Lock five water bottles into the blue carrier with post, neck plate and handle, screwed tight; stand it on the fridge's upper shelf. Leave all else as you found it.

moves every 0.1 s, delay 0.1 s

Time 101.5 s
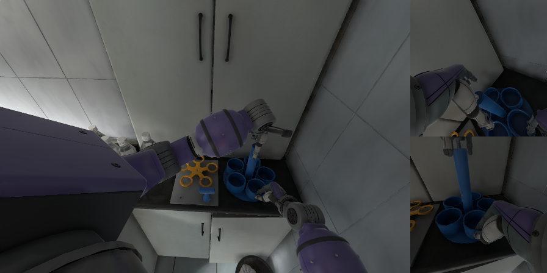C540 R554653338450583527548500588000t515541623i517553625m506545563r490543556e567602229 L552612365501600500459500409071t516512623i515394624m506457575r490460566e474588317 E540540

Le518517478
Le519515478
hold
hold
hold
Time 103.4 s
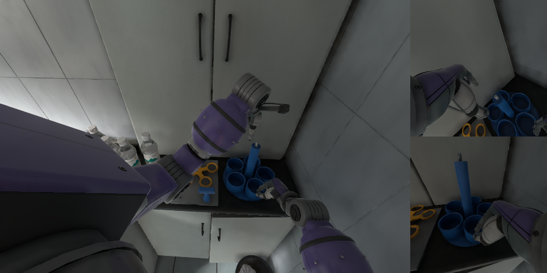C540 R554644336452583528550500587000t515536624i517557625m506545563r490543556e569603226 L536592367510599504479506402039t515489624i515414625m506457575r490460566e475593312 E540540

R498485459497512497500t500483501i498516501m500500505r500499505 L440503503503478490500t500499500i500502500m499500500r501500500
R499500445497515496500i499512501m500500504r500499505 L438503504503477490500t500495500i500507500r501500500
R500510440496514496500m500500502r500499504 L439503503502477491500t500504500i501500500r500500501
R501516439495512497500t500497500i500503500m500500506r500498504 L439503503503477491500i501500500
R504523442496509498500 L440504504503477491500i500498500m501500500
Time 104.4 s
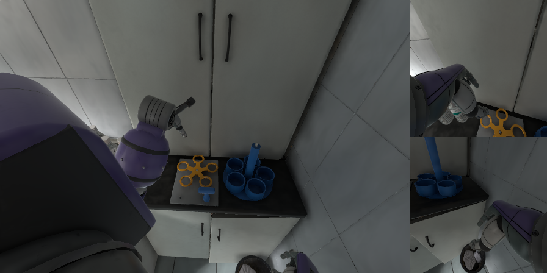C540 R559660277469591529574504567025t515519625i515575626m507544574r490540566e560607172 L471594370532589534562508422037t515489624i515418625m506457574r490460566e448607286 E540540

R508534447495502500500 L444504503502478491500
R509535446495502499500 L448504503503480492500
R508535448495502499500 L461503502502484494500
R506537448495502499500e495487478 L473502502501489496500
R505539450494502499500 L486501502501494498500
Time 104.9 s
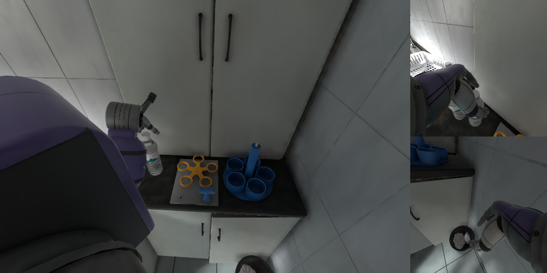C540 R563677251470593522576509564025t515519625i515575626m507544574r490540566e558600157 L448596372531583547583500445037t515489624i515418625m506457574r490460566e448609281 E540540

R504541452494502500500
R501543454493502500500
R500545455492502499500
R499543460492501499500
R499540465493501499500 L500500500
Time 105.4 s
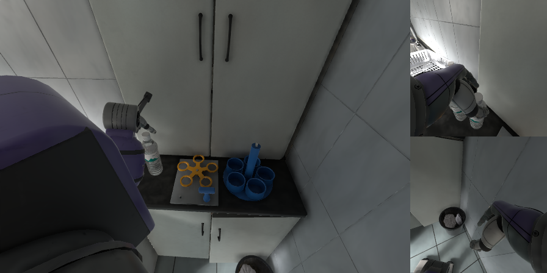C540 R565703223472595510578517560025t515519625i515575626m507544574r490540566e551599153 L446596372530582548585500447037t515489624i515418625m506457574r490460566e449609281 E540540

R499530474495501499500
R499520482496501500500
R500510491
hold
hold
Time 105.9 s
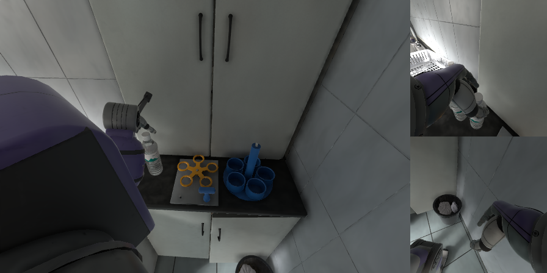C540 R565713214472596505579520558025t515519625i515575626m507544574r490540566e547601156 L446596372530582548585500447037t515489624i515418625m506457574r490460566e448609281 E540540

hold
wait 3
L495506504t500494500i500505500
L490512507500500501500
L489518507i500505500
L492521506t500496500i500505500
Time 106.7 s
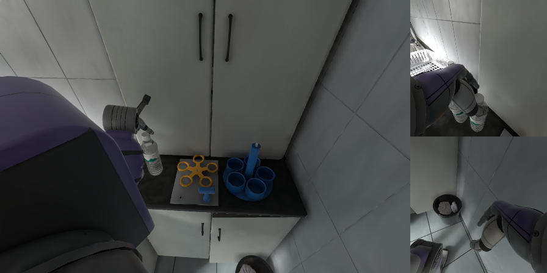C540 R564713214472596505579520558025t515519625i515575626m507544574r490540566e547601156 L443599374529583548585500447030t515484624i515422625m506457574r490460566e448609280 E540540

L496520503500500500500t500497500i500505500e497502490
L498516501t500497500i500505500
L500509500t500496500i500505500
Li500505500
Lt500496500i500505500
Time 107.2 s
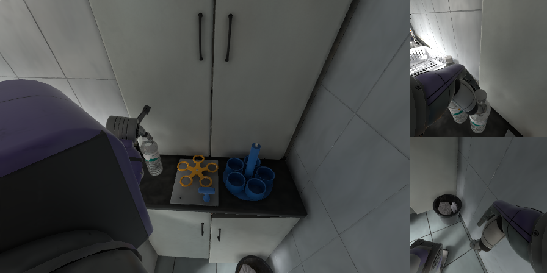C540 R564713214472596505579520558025t515519625i515575626m507544574r490540566e547601156 L442607375529583548585500447021t515479624i515429625m507457574r490460566e447610276 E540540

L500500500t500496500i500505500
Lt500496500i500500499
Lt500496500i500499500
L500500500t500494499i501509498r500500499
Lt501482495i503524493m500500497r500500497
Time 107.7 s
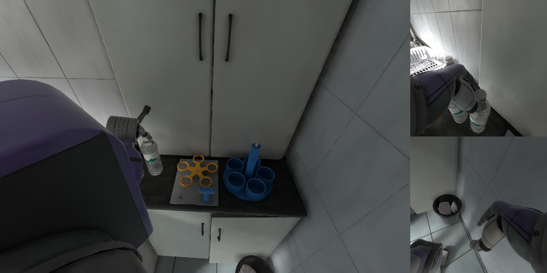C540 R564713214472596505579520558025t515519625i515575626m507544574r490540566e547601156 L442607375529583548585500447016t515475624i515431625m507457574r490460566e447610276 E540540

Lt503470488i506535485
Lt503466486i506535484m500500497r500500497
Lt504465486i507535484m500500497r500500497
Lm500500497r500500497
L500499500t503473491i505528489m500500497r500500497
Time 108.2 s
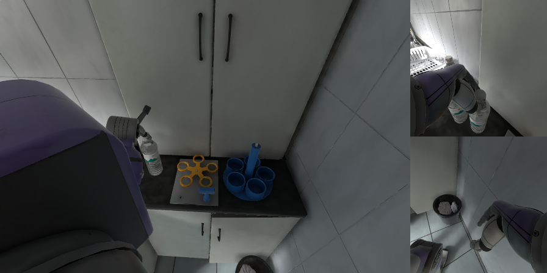C540 R564713214472596505579520558025t515519625i515575626m507544574r490540566e547601155 L442607375529583548585500447013t515474624i515435625m507457570r490460562e447610276 E540540

L500493500t502481494i504521493m500500497r500499497
L500485500t501485496i503517495m500500497
L500475500500501499500t502483495i503519494m500500497r500499497
L500468499t503479493i503523492m500500497
L502469499t504475492i504526491r500499498
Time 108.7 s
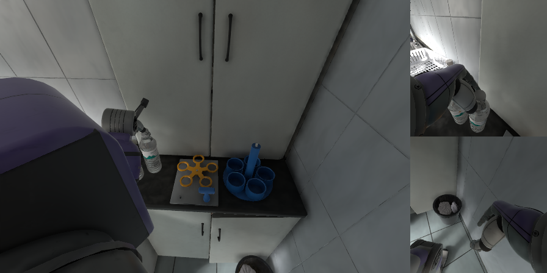C540 R564713214472596505579520558025t515519625i515575626m507544574r490540566e547601155 L442600375531583547585499447014t514474624i515434625m507457565r490459557e447609279 E540540

L506474500t505472490i505529488m500499498
L510482501500501501500t505468488i506532486r500498499
L514488500500502501500t506465486i506535484m500499499
L520493500500503500500i504535483
L527496501500503499500t508466486
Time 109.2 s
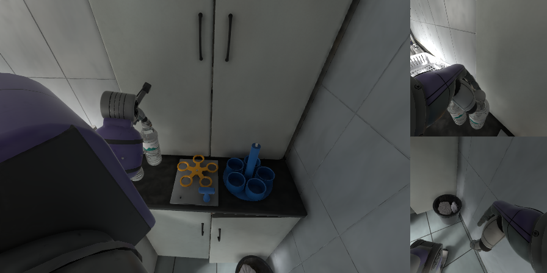C540 R564713214472596505579520558025t515519625i515575626m507544574r490540566e547601155 L447590375531583547584500445014t512474624i516435626m507455563r490456555e447606287 E540540

L535498501500504500500t509465486i506534484e510501504
L541498501500505500500e512500505
L545499501500505500500e516500507
L550499501500505499500e520500508
L553499502500506499500e523499509
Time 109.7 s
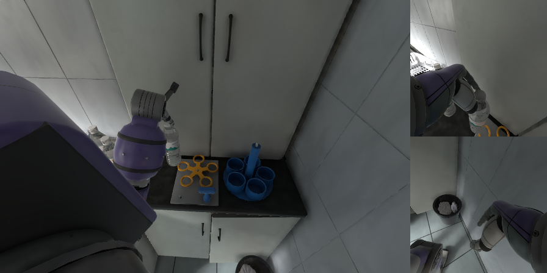C540 R564713214472596505579520558025t515519625i515575626m507544574r490540566e547601156 L472591376535583544578500438014t515474624i515435625m507455562r490456555e456606292 E540540

L556498502500507500500e526498510
L558499502500507500500e528497510
L556498502500507499500e528496509
L557497502500507499500e529495509
L557498502500506500500e529493508
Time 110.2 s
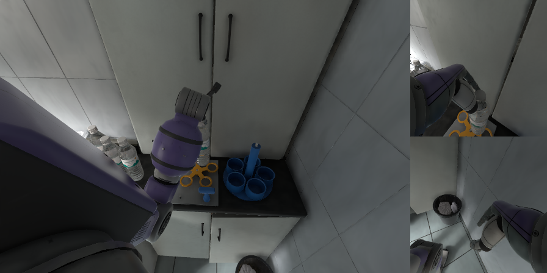C540 R564713214472596505579520558025t515519625i515575626m507544574r490540566e547601156 L500590378540583539571499429014t516474624i515435625m507455562r490456555e468605296 E540540

L558498501500506500500e525491510
L557497501501507499500e519488514
L553499502500507499500e518488513
L549499502500506499500e516486515
L546498501500505499500e516486514
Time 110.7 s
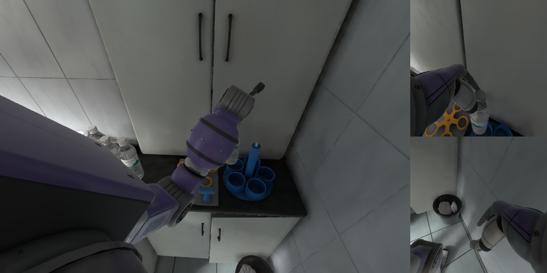C540 R565713214472596505579520558025t515519625i515575626m507544574r490540566e547601156 L534590379545583534561500421014t516474624i515435625m507455562r490456555e482598304 E540540

L542499501500505500500e513485515
L536498501500505500500e513486512
L529497501500504499500e510487510
L522500500e505490509
L515502501500502499500e503493506
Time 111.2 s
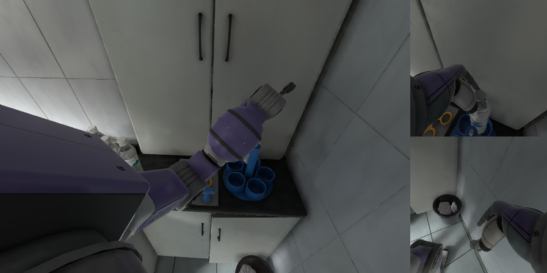C540 R564713214472596505579520558025t515519625i515575626m507544574r490540566e547601155 L551590380547583531556500417014t516474624i515435625m507455562r490456555e488592309 E540540

L510504500e503497501
L507502500e503499499
L504504499t504465485e501501499
L501507499
L499509500
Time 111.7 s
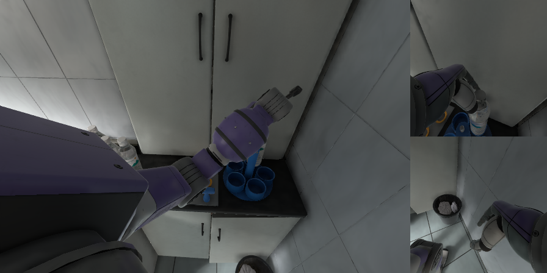C540 R564713214472596505579520558025t515519625i515575626m507544574r490540566e547601155 L556594380548582530554499416014t516474624i515435625m507455562r490456555e489591310 E540540

L499508500
L499504499
hold
hold
hold
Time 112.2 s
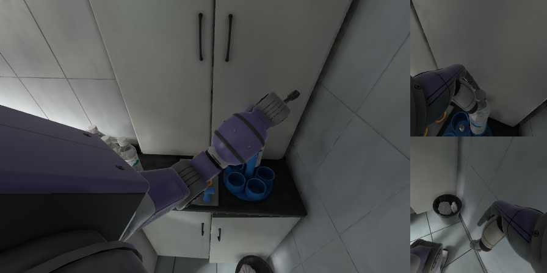C540 R564713214472596505579520558025t515519625i515575626m507544574r490540566e547601156 L556596380548582531554500416013t516473624i515435625m507455562r490456555e489591309 E540540

L500501500
L500500500
L500499500
L501497500t503466486
L501496500
